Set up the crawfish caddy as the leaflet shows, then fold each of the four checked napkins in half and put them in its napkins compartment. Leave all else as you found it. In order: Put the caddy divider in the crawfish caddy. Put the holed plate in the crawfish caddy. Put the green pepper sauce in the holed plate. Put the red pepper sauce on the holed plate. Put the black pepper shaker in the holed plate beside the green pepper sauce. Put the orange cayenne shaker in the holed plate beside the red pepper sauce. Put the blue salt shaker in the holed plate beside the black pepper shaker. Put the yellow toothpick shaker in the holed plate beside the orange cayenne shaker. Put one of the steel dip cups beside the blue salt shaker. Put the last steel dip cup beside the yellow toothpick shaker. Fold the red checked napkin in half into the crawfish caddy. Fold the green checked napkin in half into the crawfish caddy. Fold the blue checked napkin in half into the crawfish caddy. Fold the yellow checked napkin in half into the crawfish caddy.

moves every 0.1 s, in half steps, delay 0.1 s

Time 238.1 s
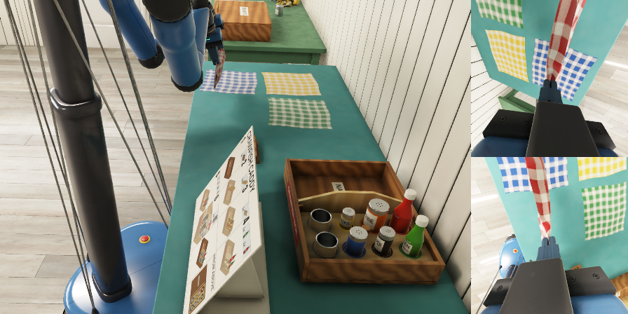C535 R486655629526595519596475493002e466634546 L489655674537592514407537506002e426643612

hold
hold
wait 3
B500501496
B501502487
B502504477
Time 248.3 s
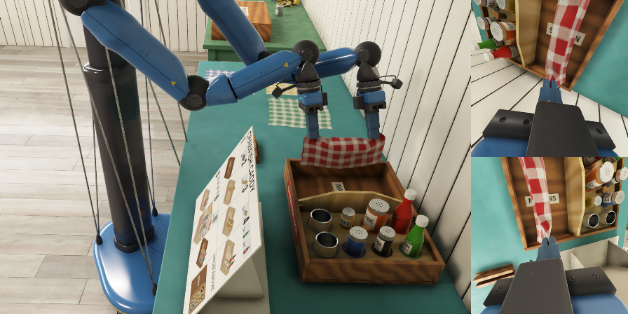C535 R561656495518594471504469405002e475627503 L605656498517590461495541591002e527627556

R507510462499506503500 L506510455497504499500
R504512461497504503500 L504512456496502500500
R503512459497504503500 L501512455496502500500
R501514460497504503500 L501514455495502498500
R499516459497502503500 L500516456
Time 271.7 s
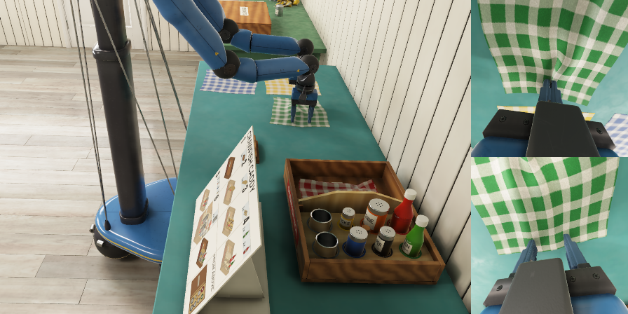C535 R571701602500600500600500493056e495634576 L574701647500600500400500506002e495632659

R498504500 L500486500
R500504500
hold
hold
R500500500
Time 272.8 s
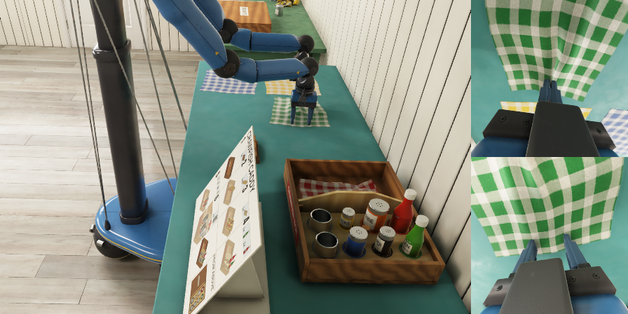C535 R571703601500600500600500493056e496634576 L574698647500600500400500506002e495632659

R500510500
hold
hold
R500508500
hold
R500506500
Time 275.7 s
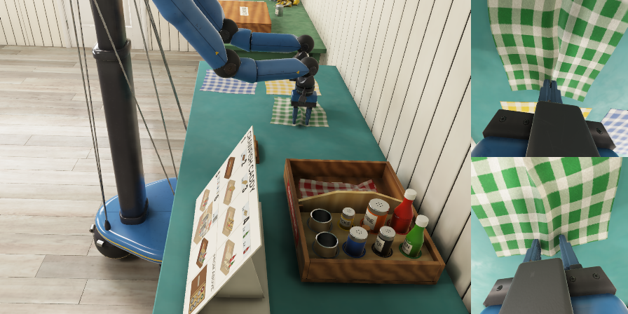C535 R571703602500600500600500493039e496634577 L574698647500600500400500506002e495632659

R500508500500500500497
hold
R498506500500500500497
hold
R500508500500500500497
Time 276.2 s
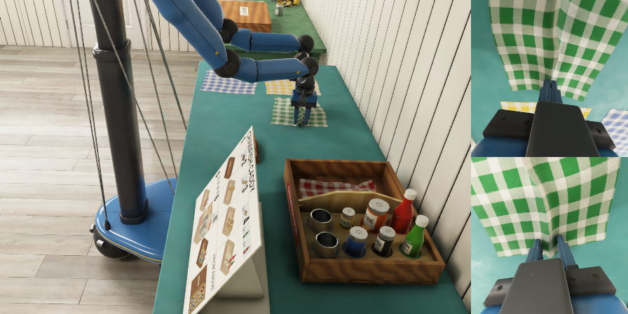C535 R571703602500600500600500493032e496634576 L574698647500600500400500506002e495632659

hold
R498508500500500500497
hold
R500508500500500500497
hold
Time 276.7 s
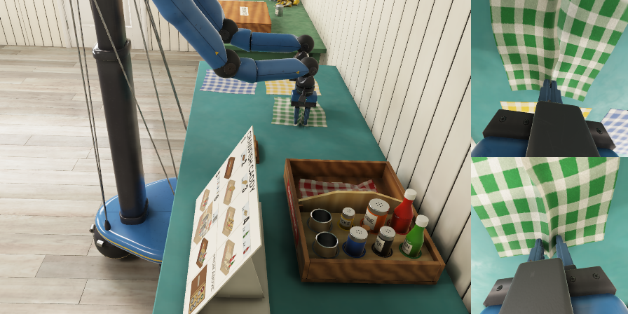C535 R571703602500600500600500493027e496634577 L574698647500600500400500506002e495632659

R500506500500500500497
hold
R500508500500500500497
hold
R498508500500500500497
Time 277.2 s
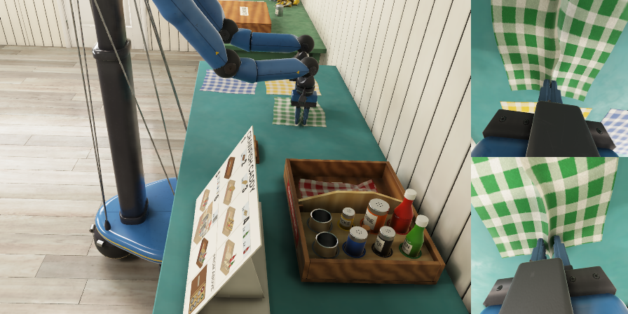C535 R571703602500600500600500493020e496634577 L574698647500600500400500506002e495632659

hold
R500506500502500500497
R500508500
R500508500500500500497
hold
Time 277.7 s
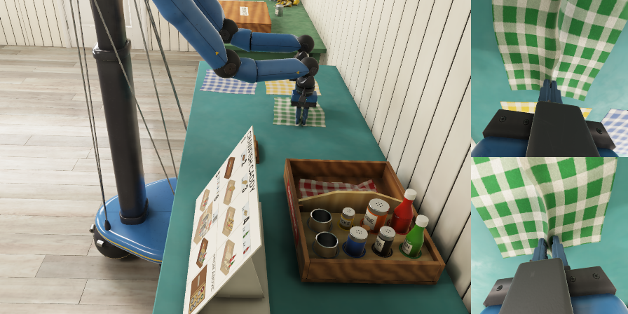C535 R571703602500600500600500493015e496634576 L574698647500600500400500506002e495632659

R498508500500500500497
hold
R498508500500500500497
hold
R500506498500500500497
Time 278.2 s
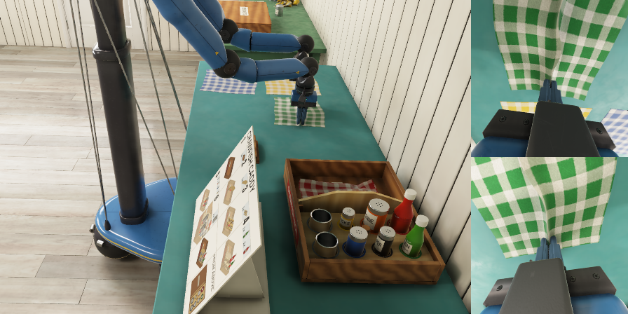C535 R571703602500600500600500493006e496634577 L574698647500600500400500506002e495632659

hold
R502508498
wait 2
R502508498500500500508
hold
R502506498
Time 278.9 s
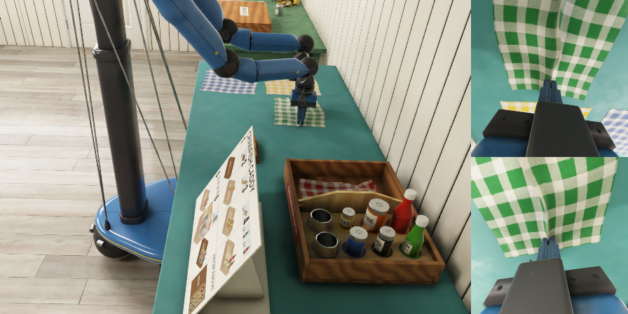C535 R571703602500600500600500493002e496634577 L573698647500600500400500506002e495632659

hold
hold
R502508498
hold
hold
R502506498
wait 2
R502508498
hold
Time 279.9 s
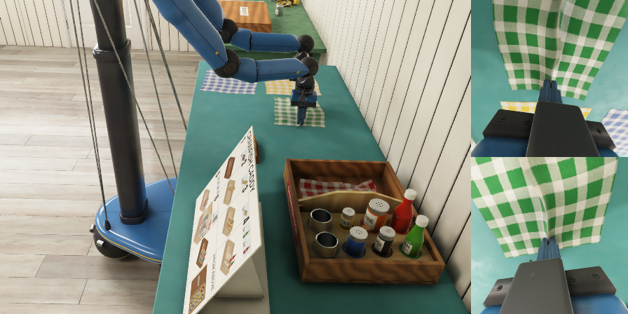C535 R571703602500600500600500493002e496634577 L574698647500600500400500506002e495632659

hold
R502506498
hold
hold
R502484498500498498500
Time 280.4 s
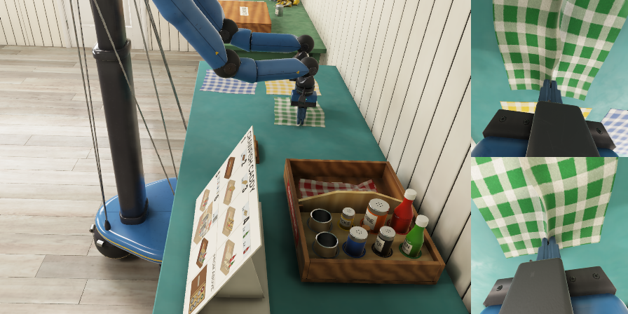C535 R571703602500600500600500493002e496634577 L574698647500600500400500506002e495632659

R500464498 L502498500
R500458500502500498500 L500486500502500498500
R500462500503500496500 L498470500503500495500
R498452500503500495500 L498454500502500492500
R498440500506500493500 L500440502502500488500
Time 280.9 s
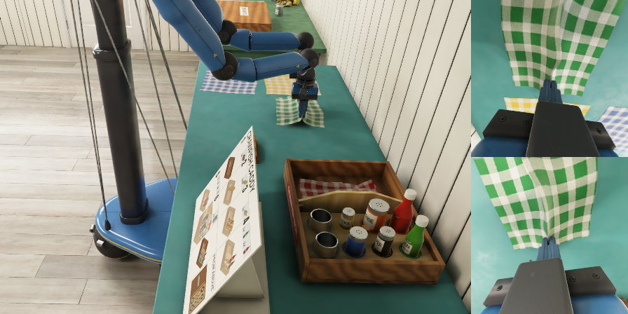C535 R571694602503600502600497494002e494636576 L574693647503600501400503506002e494633659

R497438504506500491500 L499438506504500489500
R494440511506502491500 L500440510504502489500
R489446524506506491500 L502444521504506489500
R484452536504510493500 L501452535504510491500
R480462545503512495500 L499464543502512490500
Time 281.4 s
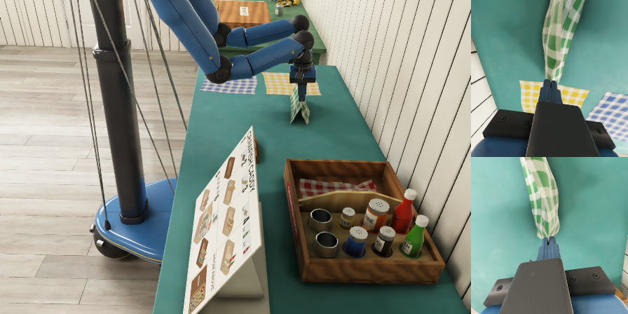C535 R569678605512599507599489490002e489638575 L574677651514599504401514510002e489637659

R477472552503514495500 L500474549502514492500
R475478554503516495500 L500480551503516495500
R475480554503516496500 L500480549504516493500
R476482554503514496500 L500480549502514492500
R476480556503514495500 L500480549501514494500
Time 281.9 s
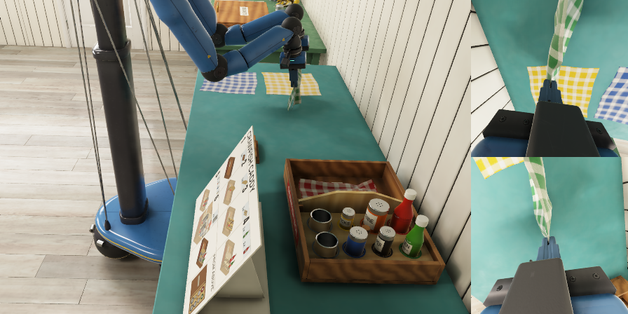C535 R563670620518598507596484476002e486639580 L574670665522597503405521524002e486639665

R476480556503514496500 L500480547501514494500
R476480554503514496500 L500480547502514492500
R476480554503516495500 L499482547502514492500
R476480556503514495500 L498482547501514494500
R476480556501514496500 L498480547501514494500
